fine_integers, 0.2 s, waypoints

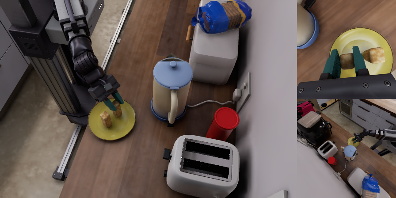R 383 -438 93, 58 -34 -74, -51 -86 0, 28. Base. Camera 593 -875 878, -10 52 -85, 98 19 0
38318,-43762,9254,26645,-7272,10326,2770,0,0,0

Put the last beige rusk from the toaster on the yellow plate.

38498,-43871,8965,26842,-7330,10009,4170,0,10,0
